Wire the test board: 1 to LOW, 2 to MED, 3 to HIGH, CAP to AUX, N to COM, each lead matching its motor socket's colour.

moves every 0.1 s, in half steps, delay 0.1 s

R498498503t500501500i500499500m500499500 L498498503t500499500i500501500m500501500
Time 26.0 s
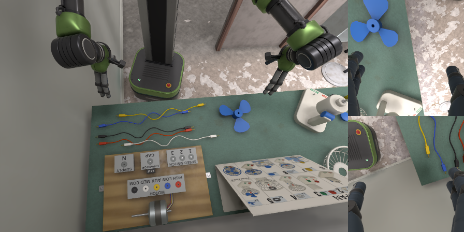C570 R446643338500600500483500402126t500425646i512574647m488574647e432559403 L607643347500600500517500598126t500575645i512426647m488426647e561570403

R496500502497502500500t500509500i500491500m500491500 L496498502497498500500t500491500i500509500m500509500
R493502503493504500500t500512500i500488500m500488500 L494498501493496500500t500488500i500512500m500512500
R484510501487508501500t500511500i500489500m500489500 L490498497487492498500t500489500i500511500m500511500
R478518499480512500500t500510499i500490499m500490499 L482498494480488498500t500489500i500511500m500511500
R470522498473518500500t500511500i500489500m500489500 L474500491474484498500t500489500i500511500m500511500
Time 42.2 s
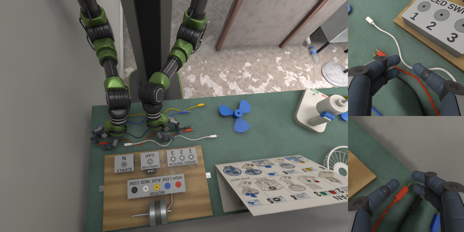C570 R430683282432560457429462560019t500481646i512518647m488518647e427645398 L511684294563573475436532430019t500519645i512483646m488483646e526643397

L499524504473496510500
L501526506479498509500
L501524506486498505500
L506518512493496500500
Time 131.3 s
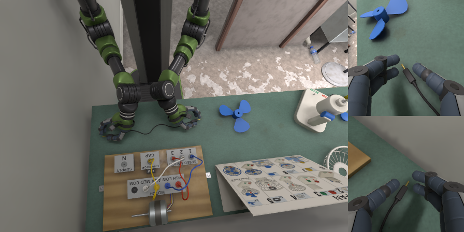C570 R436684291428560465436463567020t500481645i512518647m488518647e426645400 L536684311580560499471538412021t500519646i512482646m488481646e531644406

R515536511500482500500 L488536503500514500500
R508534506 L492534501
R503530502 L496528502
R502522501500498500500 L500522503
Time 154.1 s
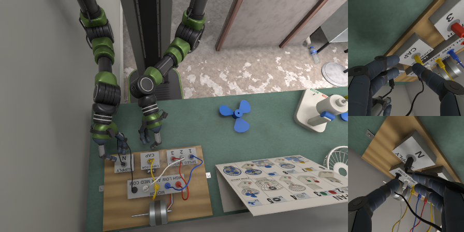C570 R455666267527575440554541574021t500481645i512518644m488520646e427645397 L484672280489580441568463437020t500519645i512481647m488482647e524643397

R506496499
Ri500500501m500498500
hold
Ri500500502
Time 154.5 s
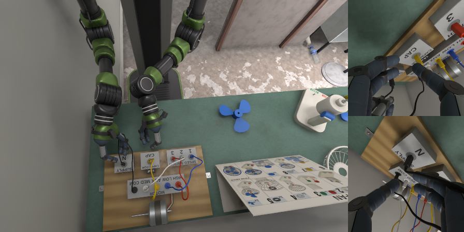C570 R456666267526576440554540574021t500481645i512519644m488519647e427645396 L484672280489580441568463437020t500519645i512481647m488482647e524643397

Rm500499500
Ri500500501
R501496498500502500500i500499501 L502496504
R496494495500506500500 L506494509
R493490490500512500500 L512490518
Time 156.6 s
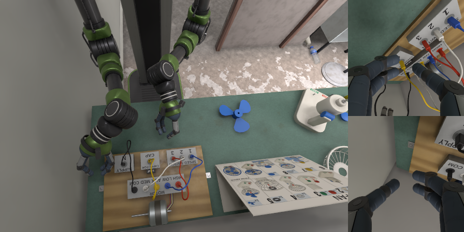C570 R442654252483576437589540523020t500481645i512519647m488518647e437639370 L501663289489580441568463437020t500519645i512481647m488482647e532645408

R496494499500508500500
hold
hold
hold
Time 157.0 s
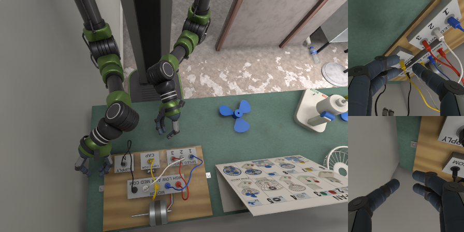C570 R441653251480576438590540519020t500481645i512519647m488518647e438638368 L501663289489580441568463437020t500519645i512481647m488482647e532645408

R500498503
R500494510
R499488519
R497480535
R495474551
R494472570
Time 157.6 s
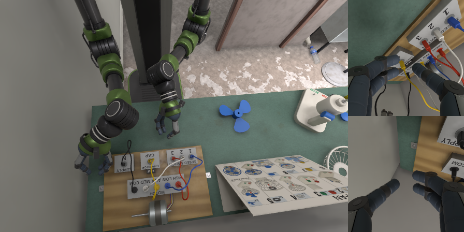C570 R441651254480576438590540519020t500481645i512519647m488518647e438639369 L501663289489580441568463437020t500519645i512481647m488482647e532645408

R492474586
R491480595
R489486598
R489492593
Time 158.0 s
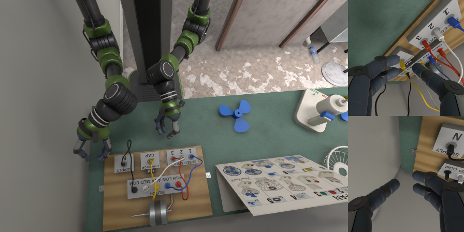C570 R440647266480576438590540519020t500481645i512519647m488518647e435642378 L501663289489580441568463437020t500519645i512481647m488482647e532645408

R491494585
R492496566502500501500
R496496546
R497498528
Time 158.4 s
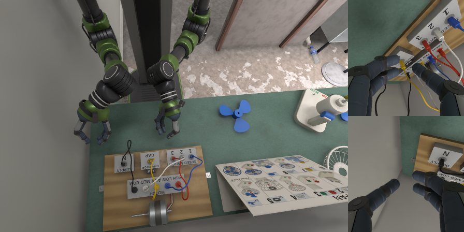C570 R438646279480576438590540519020t500481645i512519647m488518647e431644389 L501663289489580441568463437020t500519645i512481647m488482647e532645408

hold
hold
hold
hold
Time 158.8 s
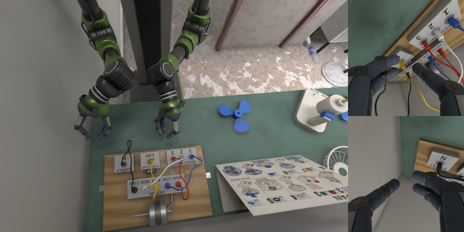C570 R438646282479576439590540520020t500481645i512519647m488518647e430644392 L501663289489580441568463437020t500519645i512481647m488482647e532645408

hold
hold
hold
hold
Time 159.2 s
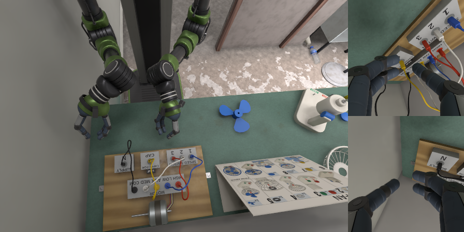C570 R438646283479576439590540520020t500481645i512519647m488518647e430644392 L501663289489580441568463437020t500519645i512481647m488482647e532645408

hold
hold
hold
hold
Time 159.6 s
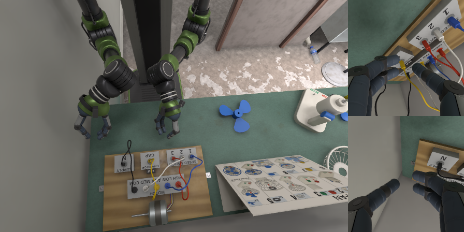C570 R438646283479576439590540520020t500481645i512519647m488518647e430644392 L501663289489580441568463437020t500519645i512481647m488482647e532645408

done
